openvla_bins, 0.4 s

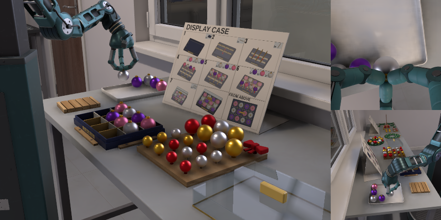R -168 -159 1572, 3 94 33, -96 -7 28, 5, tips 0 -11 136, 10 6 136, -9 5 136. Base. Camera 449, -3 -94 -33

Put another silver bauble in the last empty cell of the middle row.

122 136 58 127 133 129 0 128 129 128 127 128 128 129 128 128 128 128 128
